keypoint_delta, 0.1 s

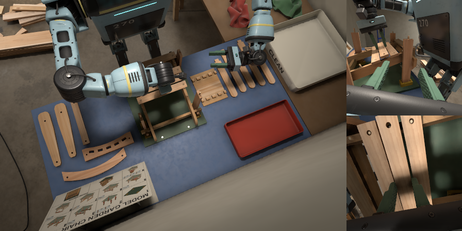R -32 950 427, -10 96 25, 37 27 -89, 31. L 210 940 550, -100 2 -3, -3 19 98, 60. Base. Camera 1112, 3 96 28, 100 -3 0

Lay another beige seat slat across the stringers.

R499507502512508472489492527 L500500500 B500500500
